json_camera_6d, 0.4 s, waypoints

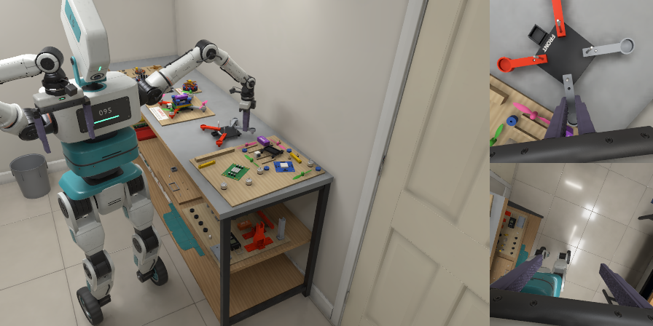R -546 -68 1211, -3 84 54, -74 35 -58, 128. L 5 -187 2067, -4 84 54, 27 -51 82, 17. Base. Camera 1020, 3 -84 -54
{"right": {"position": [-0.546, -0.068, 1.211], "rotation": [0.673, 0.419, -0.610, -0.739, 0.346, -0.578], "gripper": 0.128}, "left": {"position": [0.005, -0.187, 2.067], "rotation": [-0.961, -0.180, 0.209, 0.273, -0.511, 0.815], "gripper": 0.017}, "base": [0.000, 0.000, 0.000]}

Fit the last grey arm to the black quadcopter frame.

{"right": {"position": [-0.546, -0.068, 1.211], "rotation": [0.673, 0.419, -0.610, -0.739, 0.346, -0.578], "gripper": 0.128}, "left": {"position": [0.005, -0.165, 2.082], "rotation": [-0.961, -0.179, 0.210, 0.273, -0.512, 0.814], "gripper": 0.000}, "base": [0.000, 0.000, 0.000]}
